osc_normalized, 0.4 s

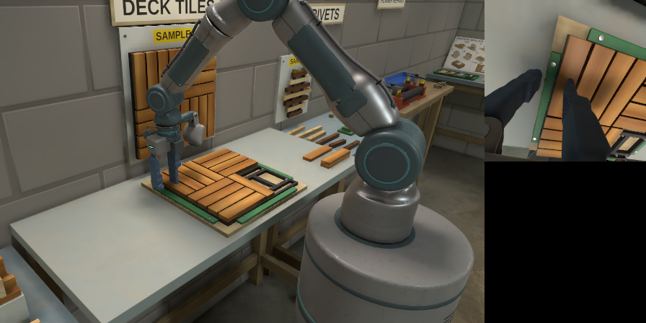R 580 126 49, -1 -6 -100, 0 -100 6, 41. Base. Camera -194 740 582, 58 -69 -43, -75 -66 5

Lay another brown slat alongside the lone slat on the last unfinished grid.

[-0.137, -0.455, 0.209, -0.044, -0.006, -0.317, 0.09, 0.000, 0.000, 0.000]
